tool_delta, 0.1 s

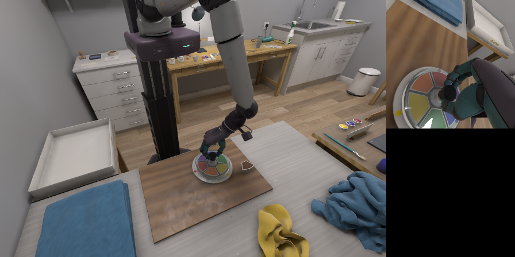R 66 546 477, 0 100 -2, -99 0 -11, 24, tips 13 28 124, 24 66 125, 6 67 125, -10 43 56, -22 41 51. Base. Camera 638, -2 64 77, 100 3 0

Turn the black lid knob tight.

R499500500500499546485t505527491i497489496m499487495r500499500l500500500 B500500500
